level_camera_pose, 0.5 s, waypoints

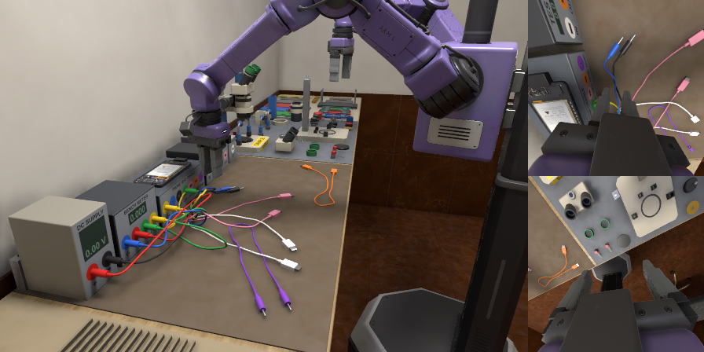R 258 152 1294, 0 100 0, 54 0 84, 94. L -129 326 856, 2 100 3, 84 0 -54, 23. Base. Camera 412, 0 37 93, 100 0 0
R564538574500600500554500584094 L468582464502600503584500446023 B500500500

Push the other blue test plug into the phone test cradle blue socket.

L474585481496600497559500420023
